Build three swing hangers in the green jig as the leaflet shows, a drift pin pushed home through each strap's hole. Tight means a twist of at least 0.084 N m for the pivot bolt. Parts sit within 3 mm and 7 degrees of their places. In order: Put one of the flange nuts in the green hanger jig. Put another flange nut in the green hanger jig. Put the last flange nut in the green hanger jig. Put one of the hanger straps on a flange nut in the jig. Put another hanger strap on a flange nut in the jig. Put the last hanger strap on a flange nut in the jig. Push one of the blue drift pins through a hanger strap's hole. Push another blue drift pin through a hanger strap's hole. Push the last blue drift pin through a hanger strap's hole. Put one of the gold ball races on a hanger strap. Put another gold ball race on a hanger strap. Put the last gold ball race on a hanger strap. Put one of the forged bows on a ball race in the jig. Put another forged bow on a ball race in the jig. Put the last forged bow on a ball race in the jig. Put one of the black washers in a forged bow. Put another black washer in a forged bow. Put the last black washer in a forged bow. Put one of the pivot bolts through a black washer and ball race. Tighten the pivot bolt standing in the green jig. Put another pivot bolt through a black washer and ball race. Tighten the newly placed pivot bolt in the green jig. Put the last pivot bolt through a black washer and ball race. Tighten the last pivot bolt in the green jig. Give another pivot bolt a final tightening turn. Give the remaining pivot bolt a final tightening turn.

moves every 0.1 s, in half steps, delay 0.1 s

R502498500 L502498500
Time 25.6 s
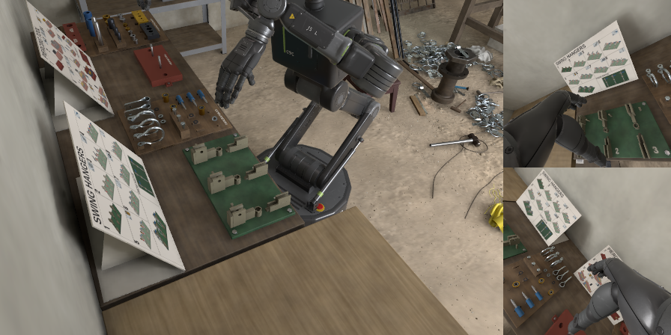C545 R436630561500600500431500428096t515488623i521606624m504606625r487607622l472604602e446625644 L495649470500600500569500572096t515512623i521394624m504394625r487393622l472396602e582634469

L520496500500504500500
L548492502500508500500
L581488503500512500500
R506496501 L603484503500518500500
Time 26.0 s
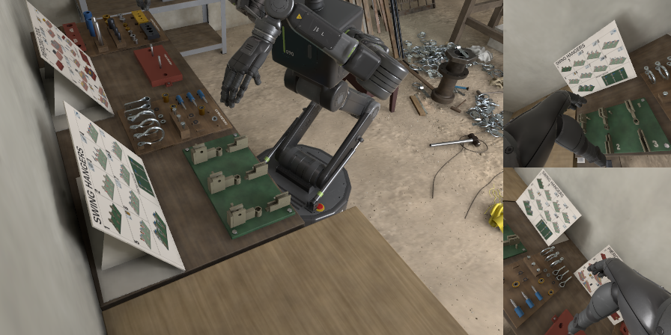C545 R436630560500600500431500428096t515488623i521606624m504606625r487607622l472604602e446625644 L501648470500600500572500570096t515512623i521394624m504394625r487393622l472396602e586634468

L615482502500520500500
L619482502500522500500
L619482502502522500500
L617482504502522500500e601524511
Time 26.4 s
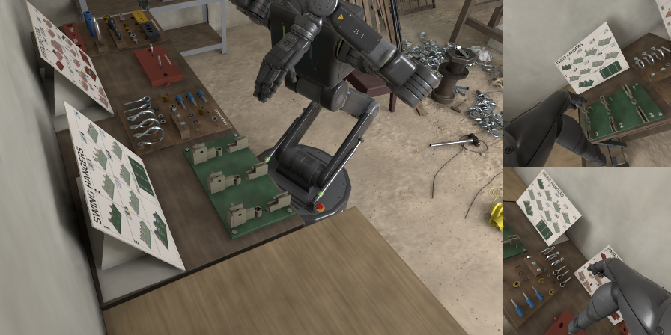C545 R437630561500600500431500428096t515488623i521606624m504606625r487607622l472604602e446625644 L524645470499600499581501559096t515512623i521394624m504394625r487393622l472396602e605638466

L617482504502520498500e596520518
L617482504500520498500e594522524
L617480504500522500500
L617482504500522500500
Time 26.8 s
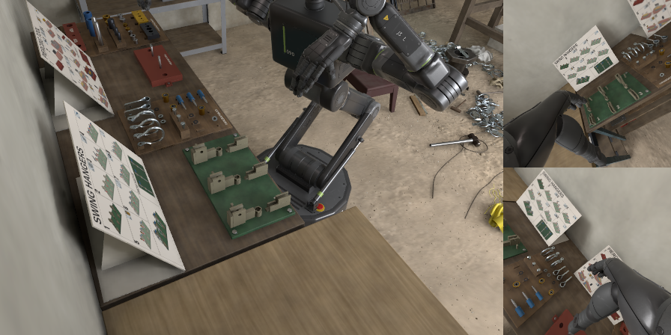C545 R437630560500600500431500428096t515488623i521606624m504606625r487607622l472604602e446625644 L547642471500600499589501547096t515512623i521394624m504394625r487393622l472396602e625643469

L613482504502520500500
L611482504502520498500
L595484504500518498500
L570488502500514498500
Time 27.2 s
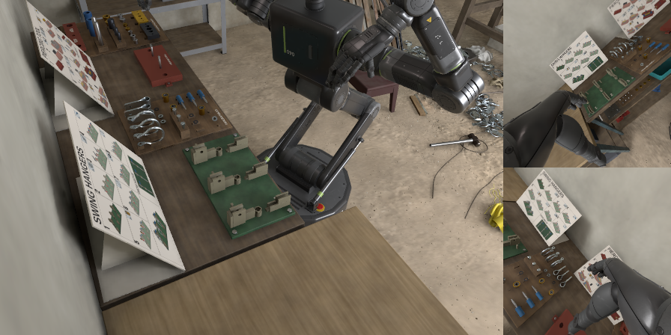C545 R437630560500600500431500428096t515488623i521606624m504606625r487607622l472604602e446625643 L570638472499600500594501533096t515512623i521394624m504394625r487393622l472396602e641649476

L540494503
hold
hold
hold
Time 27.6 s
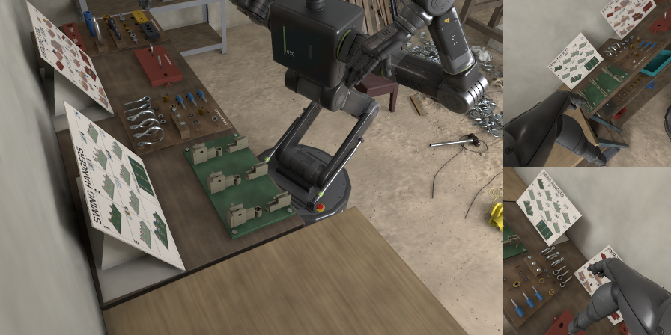C545 R437630560500600500431500428096t515488623i521606624m504606625r487607622l472604602e446625643 L577638472500600500596500529096t515512623i521394624m504394625r487393622l472396602e646652479

hold
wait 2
L500496502
hold
L500496502
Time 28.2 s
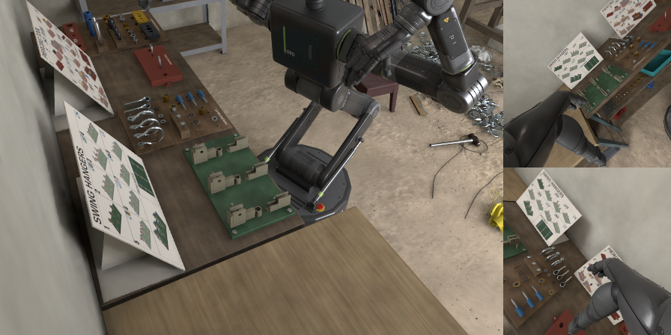C545 R437630560500600500431500428096t515488623i521606624m504606625r487607622l472604602e446625643 L577637472500600500596500529096t515512623i521394624m504394625r487393622l472396602e645652479

hold
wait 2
B501503500
B504511498
B509521496
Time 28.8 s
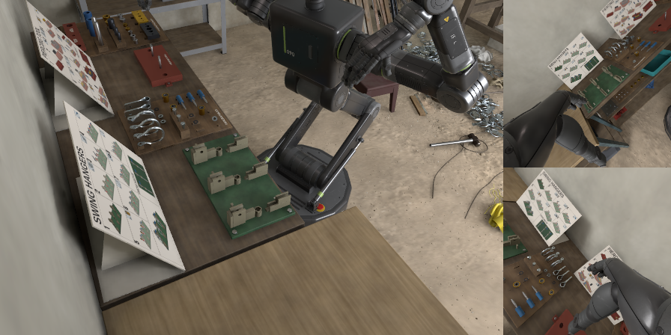C545 R437630560500600500431500428096t515488623i521606624m504606625r487607622l472604602e446625643 L577637472500600500596500529096t515512623i521394624m504394625r487393622l472396602e645651478

B513532495
B516541494
B520549492
B522555491
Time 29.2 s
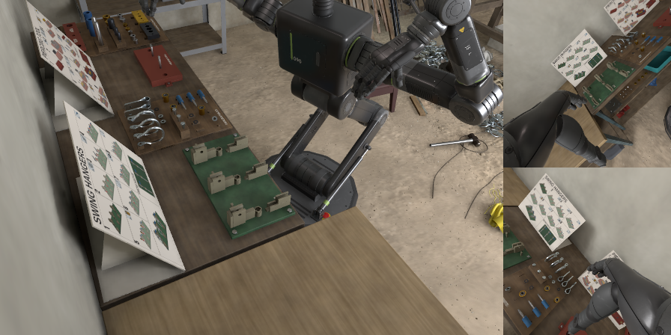C545 R443630548500600500430500429096t515488623i521606624m504606625r487607622l472604602e453625632 L582637457500600500596500528096t515512623i521394624m504394625r487393622l472396602e650652465

B524559490
B525562490
B525561490
B524560491
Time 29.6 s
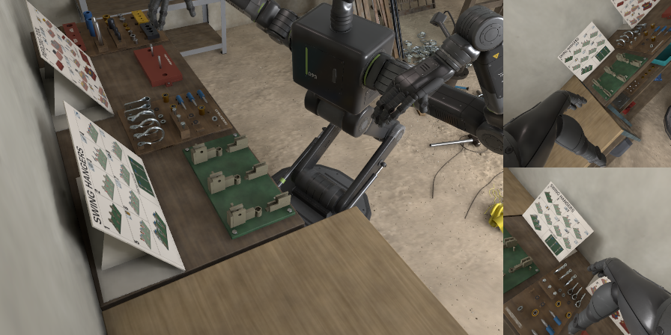C545 R453630526500600500428500431096t515488623i521606624m504606625r487607622l472604602e465625611 L589637431500600500597500525096t515512623i521394624m504394625r487393622l472396602e656651438

B523556491
B521551492
B517543493
B514535494
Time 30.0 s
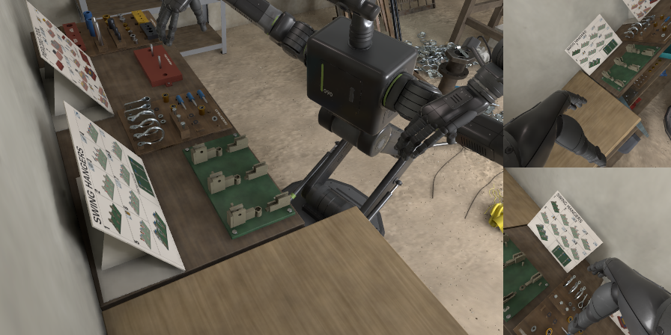C545 R462630505500600500426500433096t515488623i521606624m504606625r487607622l472604602e476625590 L596638406500600500597500522096t515512623i521394624m504394625r487393622l472396602e663651411

B510525496
B506514498
hold
hold
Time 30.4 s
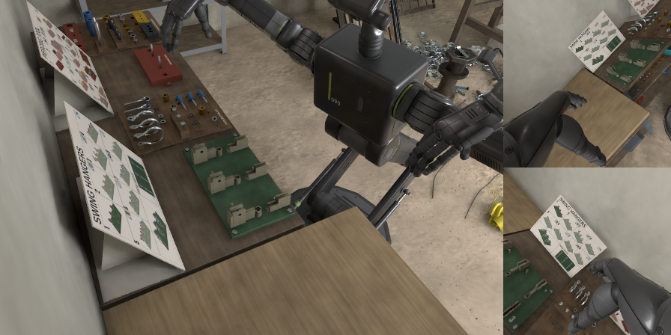C545 R465630497500600500425500434096t515488623i521606624m504606625r487607622l472604602e481626580 L598637397500600500598500521096t515512623i521394624m504394625r487393622l472396602e665651399

hold
hold
hold
hold
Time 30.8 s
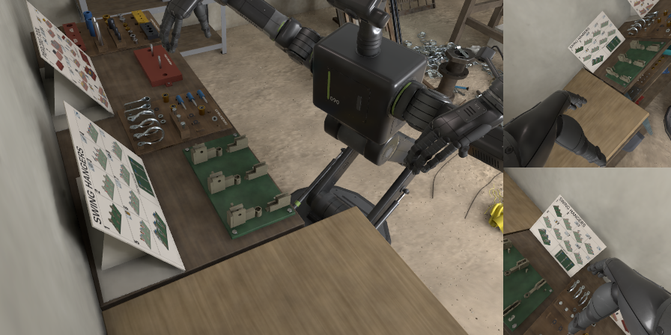C545 R465630498500600500425500434096t515488623i521606624m504606625r487607622l472604602e481625580 L597637398500600500598500521096t515512623i521394624m504394625r487393622l472396602e666651399

hold
hold
hold
hold
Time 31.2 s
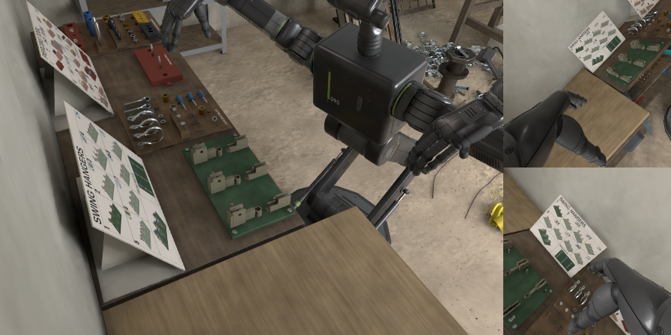C545 R465630498500600500425500434096t515488623i521606624m504606625r487607622l472604602e481625580 L597637398500600500598500521096t515512623i521394624m504394625r487393622l472396602e666651399

R500502498498498500500
R500506496496496498500
R499510494492494497500
R499514490488494495500
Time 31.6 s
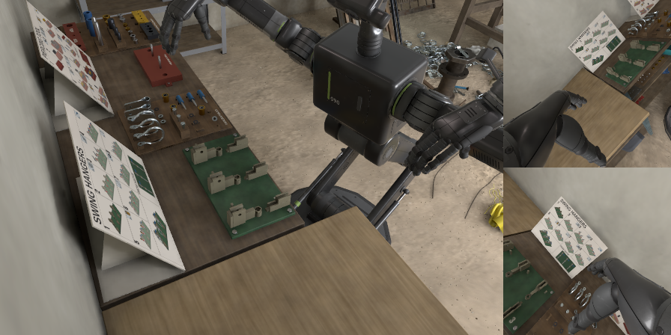C545 R465631497501600498426500432096t515488623i521606624m504606625r487607622l472604602e481626580 L597637398500600500598500521096t515512623i521394624m504394625r487393622l472396602e666651399

R501518488486492495500
R501520486483490493500
R503522484479488492500
R502524482475488492500
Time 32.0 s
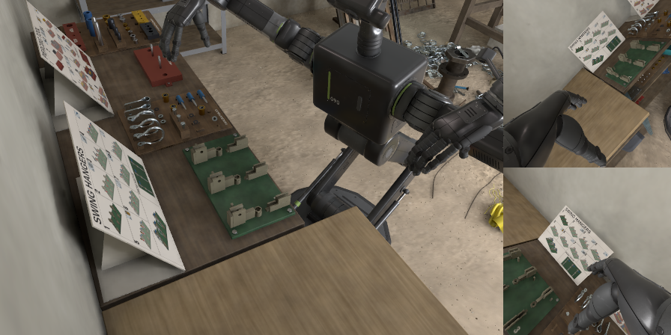C545 R465635493505599488431495428096t515488623i521606624m504606625r487607622l472604602e480631583 L597637398500600500598500521096t515512623i521394624m504394625r487393622l472396602e666651399

R505522484471488490500
R507522485469488491500
R509520487467488489500
R511516489463490489500
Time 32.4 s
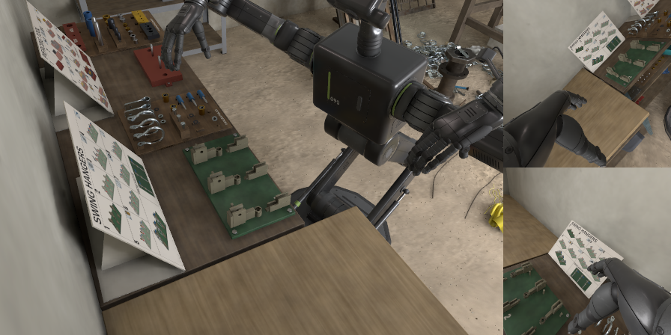C545 R466640489513594470436485424096t515488623i521606624m504606625r487607622l472604602e479639588 L597637398500600500598500521096t515512623i521394624m504394625r487393622l472396602e666651399

R513512493461490489500
R514508499459492490500e516556545
R514502505455496488500e524554550
R513496513455498488500e533548555
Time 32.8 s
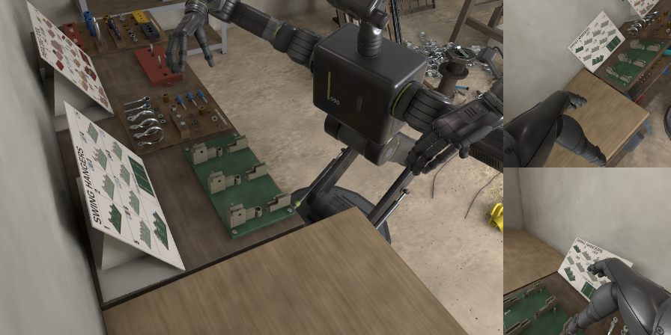C545 R469642487523581446440468427096t515488623i521606624m504606625r487607622l472604602e482649597 L597637398500600500598500521096t515512623i521394624m504394625r487393622l472396602e666651399

R516488519453500490500e541542559
R518482523453502490500
R528464518448500476500
R542430500443490449500
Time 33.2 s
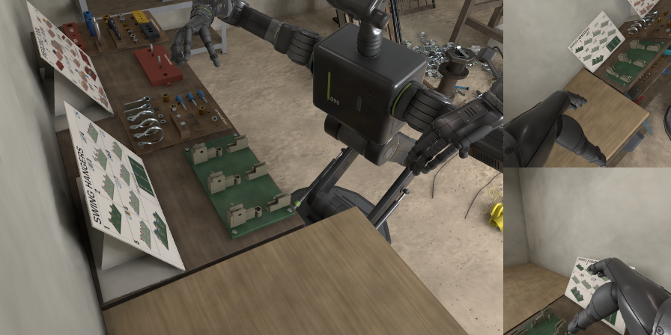C545 R473638489528557423436451441096t515488623i521606624m504606625r487607622l472604602e489658608 L597637398500600500598500521096t515512623i521394624m504394625r487393622l472396602e666652399

R551402482443478423500
R544388476448472410500
R528390479453468404500
R511394487457468399500
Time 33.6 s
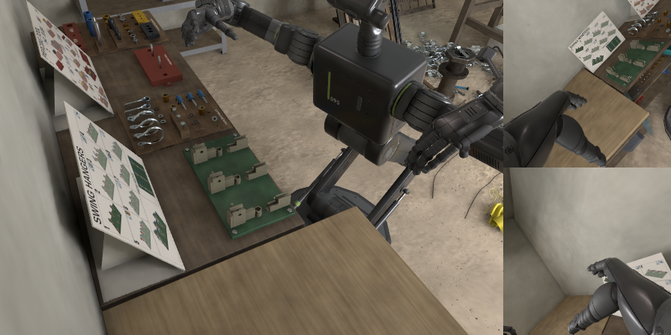C545 R483616486556502417421469446096t515488623i521606624m504606625r487607622l472604602e490659608 L597637398500600500598500521096t515512623i521394624m504394625r487393622l472396602e666651399

R491400493461466395500
R476412496465466393500
R459430494468468390500
R449448488472468390500
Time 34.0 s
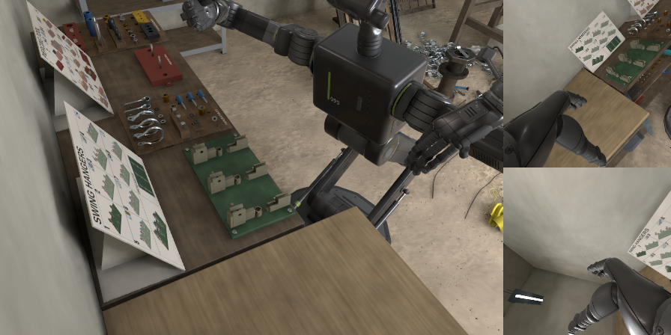C545 R480595485550439439429511431096t515488623i521606624m504606625r487607622l472604602e484657601 L597637398500600500598500521096t515512623i521394624m504394625r487393622l472396602e665651399

R440468483476468388500
R436492475480470389500
R437512469484472389500
R442534461488472389500
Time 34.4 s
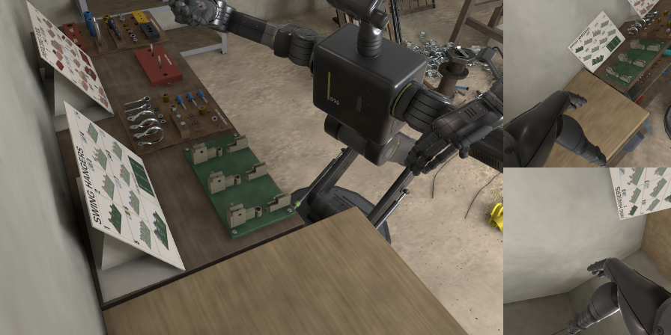C545 R466589482499410457469541415096t515488623i521606624m504606625r487607622l472604602e478657593 L597637398500600500598500521096t515512623i521394624m504394625r487393622l472396602e665651399

R452550456492474390500e478504456
R466566451497474392500e478510456
R482578449503476395500e482504457
R500586450507478399500e484502459
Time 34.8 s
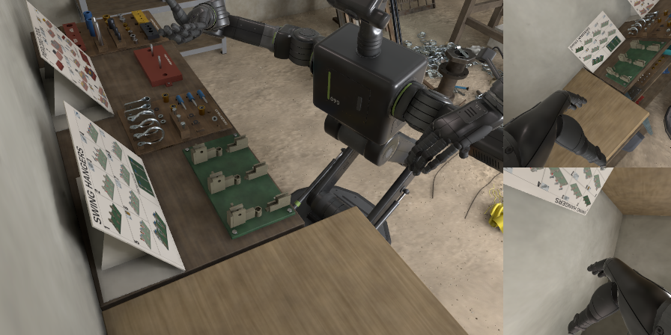C545 R455601472443432455520542412096t515488623i521606624m504606625r487607622l472604602e474658584 L597637398500600500598500521096t515512623i521394624m504394625r487393622l472396602e666651399

R514592453512480403500e486502459
R519606460516486402500e487510465
R516622473522492402500e491510471
R515640487527500397500e492520477
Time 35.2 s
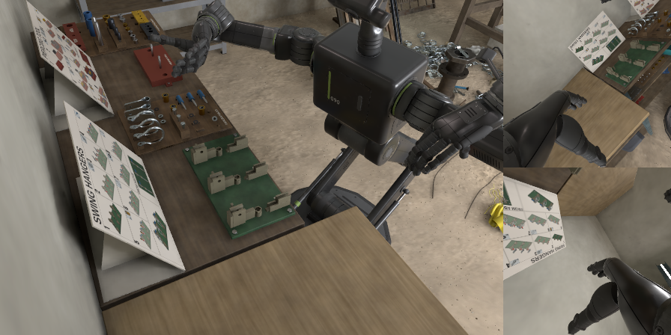C545 R456624462419487442554523419096t515488623i521606624m504606625r487607622l472604602e471659576 L597637398500600500598500521096t515512623i521394624m504394625r487393622l472396602e666651399

R518646500533506399500
R527640512536510403500
R538626521536512411500
R549610528537512418500e497522486
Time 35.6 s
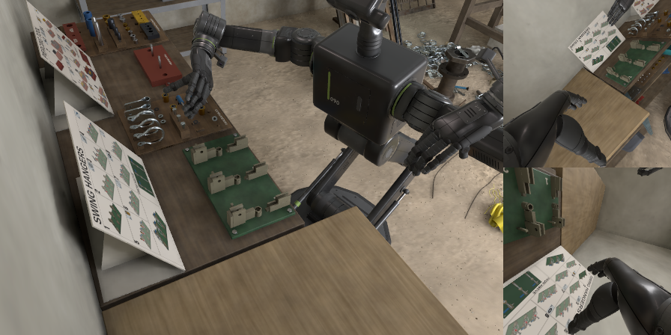C545 R461656463432555451559501419096t515488623i521606624m504606625r487607622l472604602e470663572 L597637398500600500598500521096t515512623i521394624m504394625r487393622l472396602e666651399

R553592534538512428500e497522486
R551574536535510437500e499520488
R549558534533510445500e499516490
R547544532530508451500e499514490
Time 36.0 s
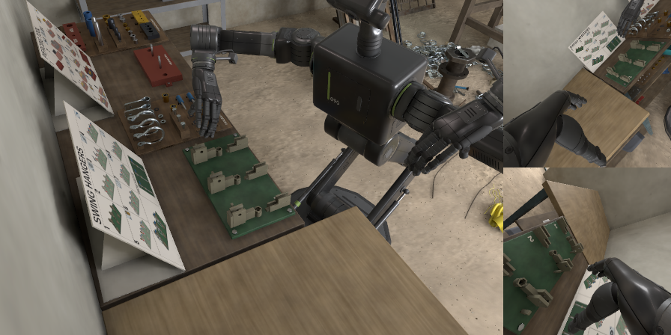C545 R472676470466590474551495414096t515488623i521606624m504606625r487607622l472604602e469667570 L597637398500600500598500521096t515512623i521394624m504394625r487393622l472396602e666651399

R543536530527506460500e499512492
R535526529523506466500e500510496
R528520524520504472500e499508494
R522512518516502481500e499506494
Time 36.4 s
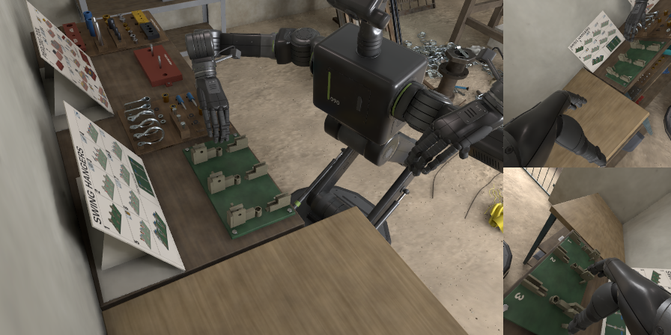C545 R482683477492599493546498411096t515488623i521606624m504606625r487607622l472604602e469670569 L597637398500600500598500521096t515512623i521394624m504394625r487393622l472396602e666651399

R515506515511502487500
R509502509505502494500
R505500506502500496500
hold
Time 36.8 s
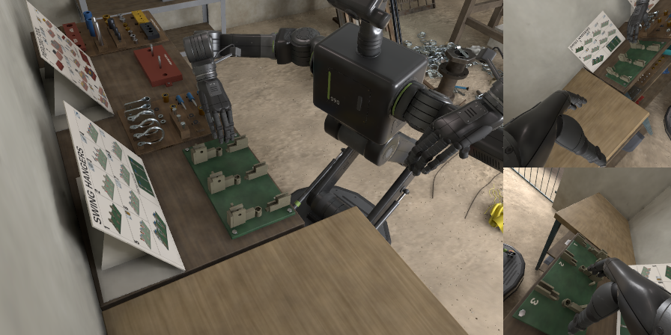C545 R485685479500600500545500411096t515488623i521606624m504606625r487607622l472604602e469670569 L597637398500600500598500521096t515512623i521394624m504394625r487393622l472396602e666651399

R500498502500500500500
hold
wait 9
R500498504i499500500m500491500r500498500
Ri497500500m500470494r500475500l501490505
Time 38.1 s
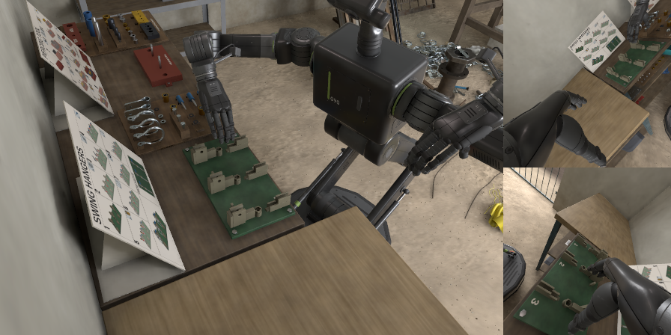C545 R485685479500600500545500411096t515488623i521606624m504606625r487607622l472604602e469670568 L597637398500600500598500521096t515512623i521394624m504394625r487393622l472396602e666651399

Ri495500500m501447474r501445484l504460505
Ri495500500m502449453r502440459l507438484
Rm502469457r502461446l506448457
Rl503475456
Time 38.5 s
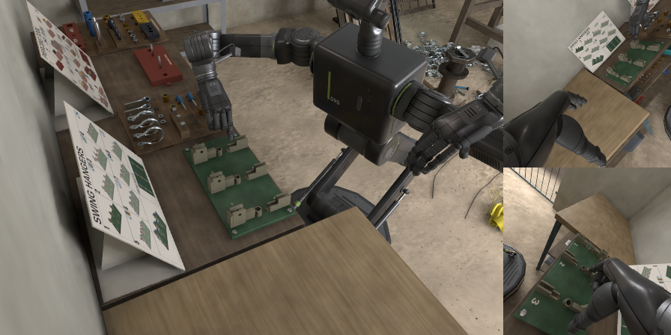C545 R485685479500600500545500411073t515488623i516605624m505548590r489545594l477551599e469670569 L597637398500600500598500521096t515512623i521394624m504394625r487393622l472396602e666651399

Rm501499492l500497472
Rm500500498l500500493
Rm500500499l501500498
Rl501500498
Rl501500498
hold
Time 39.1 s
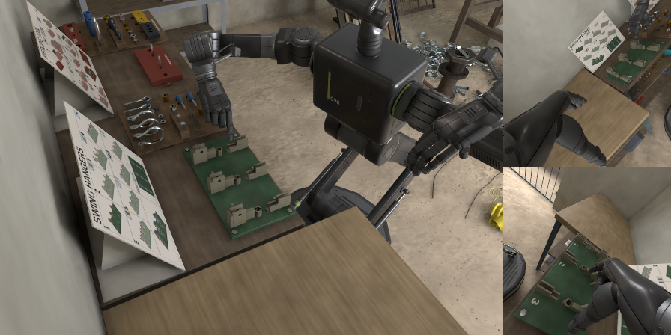C545 R485685479500600500545500411072t515488623i515605624m506544574r490540567l479539561e469670569 L597637398500600500598500521096t515512623i521394624m504394625r487393622l472396602e666651399

Rl500500499
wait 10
R501492506502492498500t500504501i500490502
R499488510503482494500t500510501i500484501
R497484514505472490500t500511501i500484497
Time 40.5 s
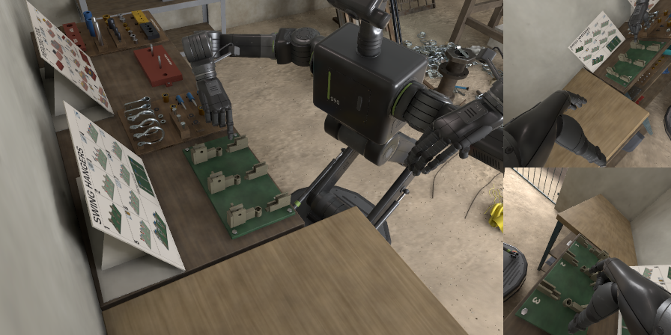C545 R485684480501600501548500412067t515490624i515600625m506543574r490540567l479539560e469670568 L597637398500600500598500521096t515512623i521394624m504394625r487393622l472396602e666651399

R494486521507468489500t500512500i500488491
R494488527507464489500t500510495i501489483
R494492529509464489500t500512488i501490486
R495496531511464489500t500512484i501490492
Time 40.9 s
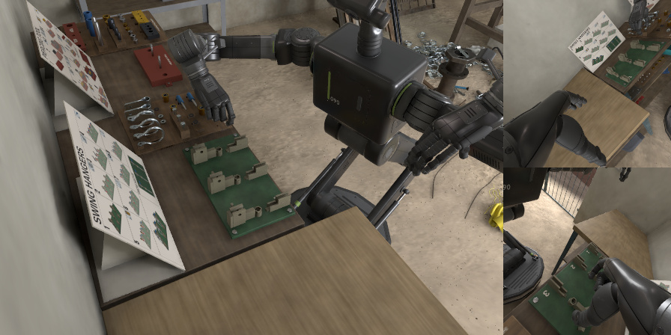C545 R484682484508599507567500426041t515506622i516580612m506543574r490540567l479539560e468671564 L597637398500600500598500521096t515512623i521394624m504394625r487393622l472396602e666651399

R493498531511464491500t501510487i501490498
R493500533511464491500t501511493i501495500
R495502533511464493500t501510497i500495500e496488482
R495506533513464493500t500501499i501496499r500500499e497480486
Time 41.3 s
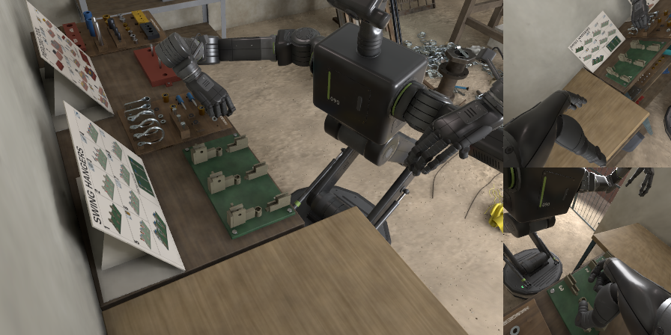C545 R482682490512598517584499445022t517520607i517570608m506543574r490540567l479539560e468671560 L597637398500600500598500521096t515512623i521394624m504394625r487393622l472396602e666651399

R495508533514464495500t500505498i502490497m500500497r500501498l500501498e497478488
R495510535514464495500t500500499i500499500m499500500r500501500l501500500e497480490
R495512535514464497500t500502500i499502501m500500501e498462496
R495516535514464497500t501502501r500500501e498440500
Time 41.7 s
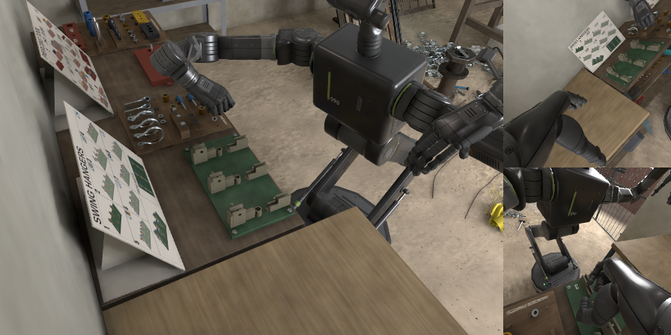C545 R481684497510595528595500468015t517524606i518564607m506543573r490541566l479539559e467667558 L597637398500600500598500521096t515512623i521394624m504394625r487393622l472396602e666651399

R495518535514464497500e503426506
R497522536514466497500i500501500e504430500
R497526536514466499500e505440494
R495534537516464501500e505452486
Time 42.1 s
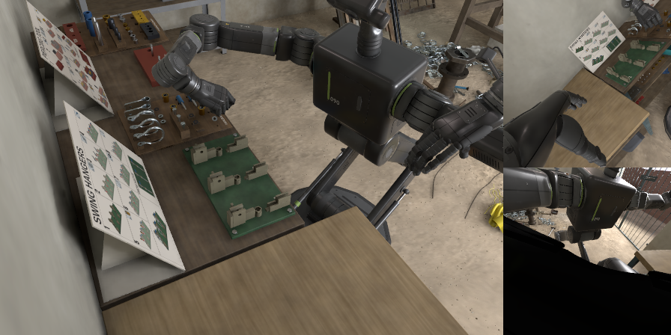C545 R480688505503592539600500493015t517526607i517568608m506543575r490540566l479539560e468654558 L597637398500600500598500521096t515512623i521394624m504394625r487393622l472396602e666651399

R495540535516464501500e504464482
R497548534514466501500e504470482
R497552534512468501500e503482486
R498552528508474501500e501494486
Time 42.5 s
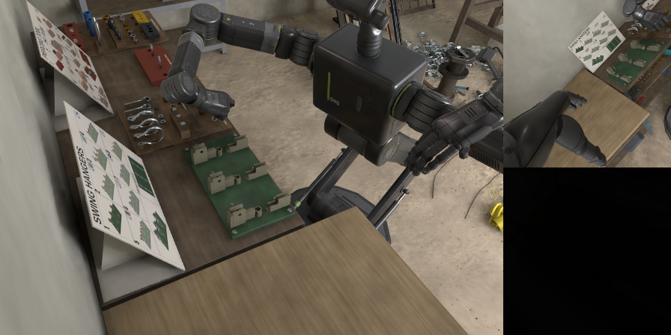C545 R478697512492587548598500518015t518526607i517568608m506543575r490540566l479539560e469646555 L597637397500600500598500521096t515512623i521394624m504394625r487393622l472396602e665651399

R500542518506484501500
R499524510502492502500
hold
hold
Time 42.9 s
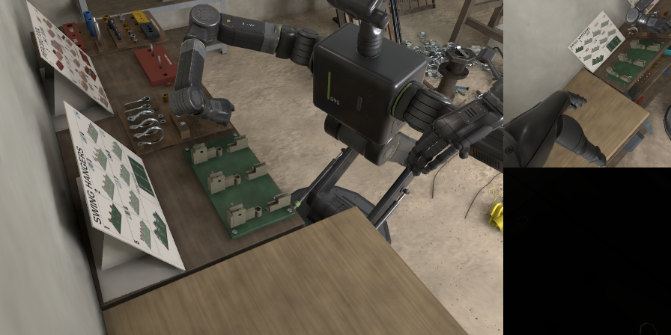C545 R478705515486585550596500528015t518526607i517568608m506543575r490540566l479539560e469646553 L597637398500600500598500521096t515512623i521394624m504394625r487393622l472396602e666651399

hold
R502498502
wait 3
R496512518
R491526533
R491534537
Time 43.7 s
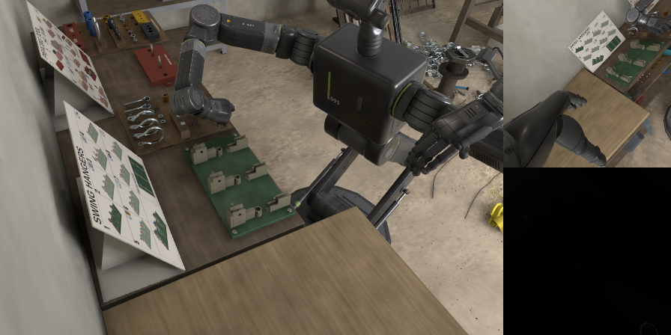C545 R477706516485585550596500528015t518526607i517568608m506543575r490540566l479539560e468646554 L597637397500600500598500521096t515512623i521394624m504394625r487393622l472396602e666651399

R494532529
R497528516
R499524506
R500512502
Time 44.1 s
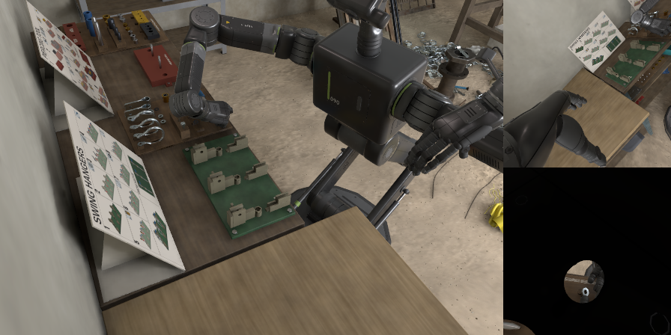C545 R476712521486585550596500528015t518526607i517568608m506543575r490540566l479539560e468650559 L597637398500600500598500521096t515512623i521394624m504394625r487393622l472396602e666651399

R500504502
hold
hold
Rt500505500i501495500
hold
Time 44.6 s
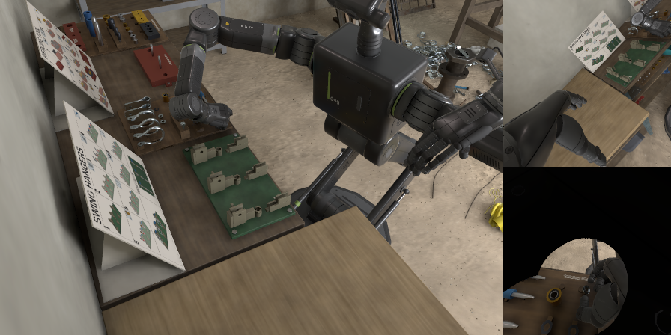C545 R476714522486585550596500528015t518526607i517568608m506543575r490540566l479539560e468651558 L597637398500600500598500521096t515512623i521394624m504394625r487393622l472396602e666651399

Ri500495500
Ri500495500
Ri500495500
Rt500502500i501495500
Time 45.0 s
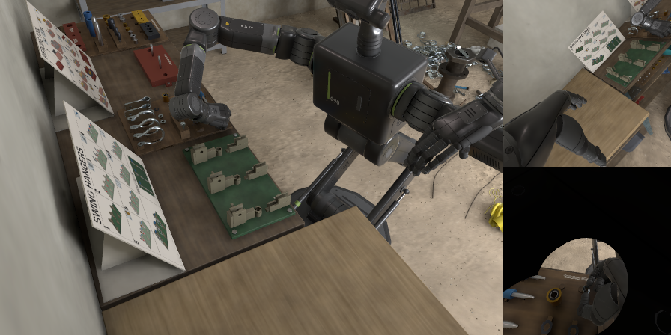C545 R476714522486585550596500528006t518531607i518561608m506543575r490540566l479539560e468651558 L597637398500600500598500521096t515512623i521394624m504394625r487393622l472396602e666651399

Rt500503500i501495500
Rt500500499i500499500
Rt500502498i500498498m500500498r500500499l500501499
Ri500497498m500500497r500500497l500500497
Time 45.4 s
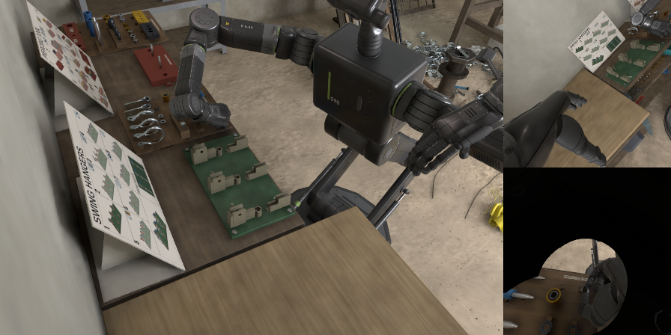C545 R476714521485585550596500528005t517532607i518559608m506543575r490540566l479539560e468651558 L597637398500600500598500521096t515512623i521394624m504394625r487393622l472396602e666651399

Rt501503498i501496498m500500497
Rm500500497r500500497l500500497
Rt500502499m500500497r500500497
Rm500500497l501501498
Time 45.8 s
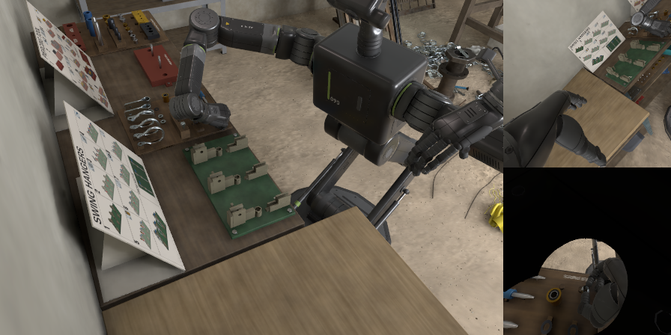C545 R476714521486585550596500528004t518533606i519559608m506544571r490540563l479539556e468651558 L597637398500600500598500521096t515512623i521394624m504394625r487393622l472396602e666651399

Rm500500497r500501497l501501498
R500496502
R500484502
R502470500500502500500
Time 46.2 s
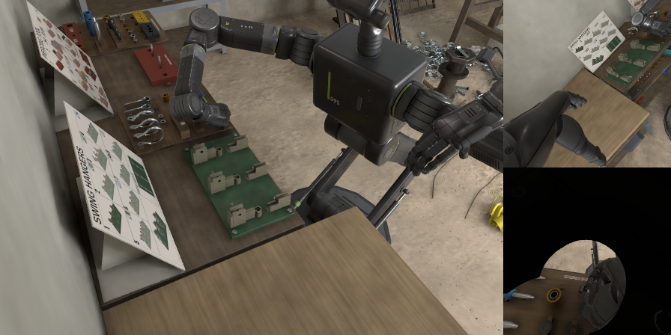C545 R476714521486585550596500528004t518533607i519559608m506544567r490541560l479540554e468651558 L597637398500600500598500521096t515512623i521394624m504394625r487393622l472396602e666651399

R505462492498510500500e504478504
R506460481494518499500
R511460465490526499500
R514464453488532499500
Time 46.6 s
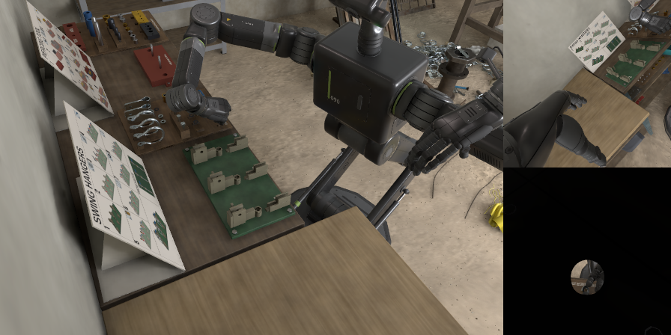C545 R477707519490587549598500520004t518533607i519559608m506544567r490541560l479540554e469647559 L597637398500600500598500521096t515512623i521394624m504394625r487393622l472396602e666651399

R519466440486536499500
R521474438484536499500
R522480432484536501500e501488486
R524484432486536501500
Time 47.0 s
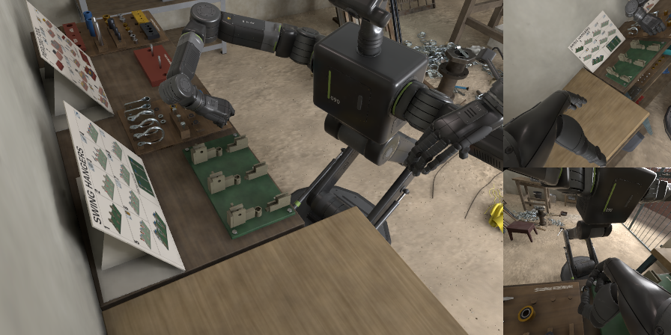C545 R481701506502591541600500495004t518533607i519559608m506544567r490541560l479540554e469646558 L597637398500600500598500521096t515512623i521394624m504394625r487393622l472396602e666651399

R524486430486536501500
R524488428484536503500
R526494425484536505500e501494488
R528496425484536505500e501492486
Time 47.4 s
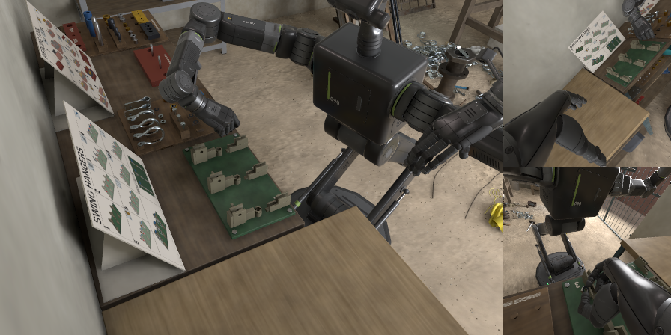C545 R486699490509595531595501470004t518533607i519559608m506544567r490541560l479540554e469645555 L597637398500600500598500521096t515512623i521394624m504394625r487393622l472396602e666651399

R527498423484536505500e501494484
R527502421487536507500e502492480
R529504421487536507500e504486478
R531508423487536509500
